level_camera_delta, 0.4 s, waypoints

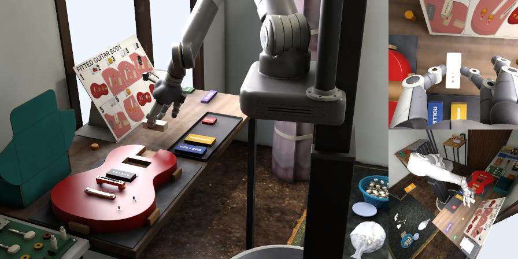R -159 780 1643, -39 90 18, 41 0 91, 29, tips 0 -27 176, 30 95 176, 0 25 178, -30 97 175. Base. Camera 855, -1 45 89, 100 3 0

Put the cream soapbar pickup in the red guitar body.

R501479483499500500485t500517494i500499500m500474490r500498501 B500500500
